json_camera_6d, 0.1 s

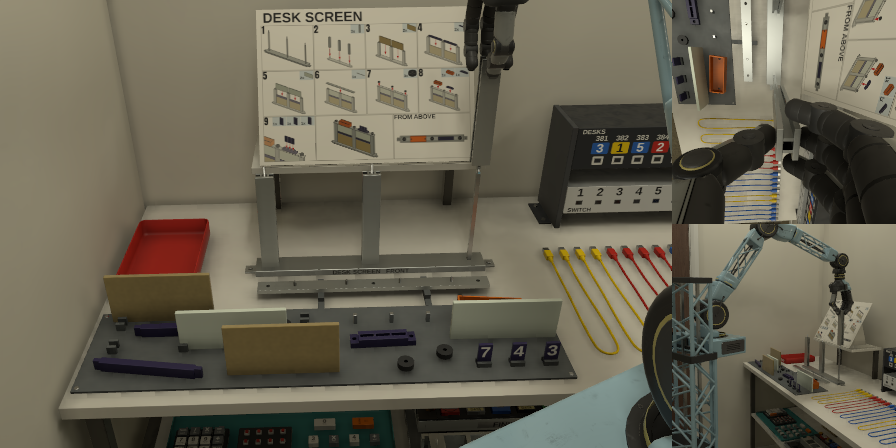R 265 -278 1121, 1 81 59, -3 -59 81, 17, tips 0 -18 176, 30 9 176, 0 21 179, -30 10 176. Base. Camera 761, -1 -86 -52
{"arm": {"position": [0.265, -0.278, 1.121], "rotation": [-1.000, 0.022, -0.021, -0.030, -0.591, 0.806], "gripper": 0.017, "thumb": [0.000, -0.018, 0.176], "index": [0.030, 0.009, 0.176], "middle": [0.000, 0.021, 0.179], "ring": [-0.030, 0.010, 0.176]}, "base": [0.000, 0.000, 0.000]}

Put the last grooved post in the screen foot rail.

{"arm": {"position": [0.265, -0.273, 1.123], "rotation": [-1.000, 0.022, -0.021, -0.030, -0.591, 0.806], "gripper": 0.002, "thumb": [0.000, -0.010, 0.173], "index": [0.030, 0.010, 0.176], "middle": [0.000, 0.005, 0.174], "ring": [-0.030, 0.010, 0.176]}, "base": [0.000, 0.000, 0.000]}
